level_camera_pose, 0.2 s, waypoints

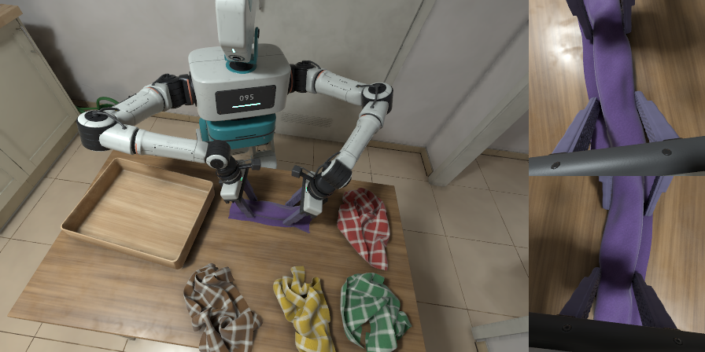R 2 783 452, 36 93 -6, -16 0 -99, 53. L 128 783 430, -35 93 6, 16 0 99, 59. Base. Camera 800, 5 80 59, 100 -6 0
R501696363536593494484500401053 L532696357465593506516500599059 B500500500

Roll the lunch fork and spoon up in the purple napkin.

R500696360535594495484500401035 L531697356465593506516500599046
